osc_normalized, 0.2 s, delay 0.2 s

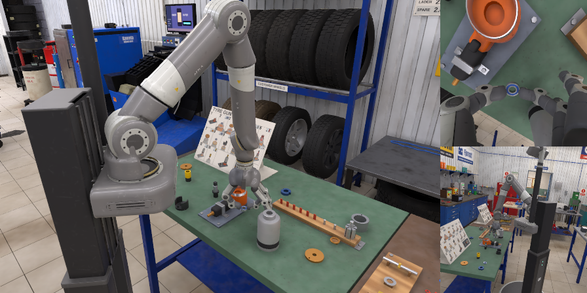R 394 188 65, 0 0 -100, 97 -22 0, 20, tips 0 -24 158, 30 94 176, 0 19 160, -30 95 176. Base. Camera 229 -784 752, 8 91 -40, 100 -9 -2

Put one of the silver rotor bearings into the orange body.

[-0.014, 0.264, 0.054, 0.013, -0.003, -0.229, 0.93, 0.000, 0.000, 0.000, 0.000, 0.000, 0.000, 0.000, 0.000, 0.000, 0.000, 0.000, 0.000, 0.000, 0.000, 0.000]
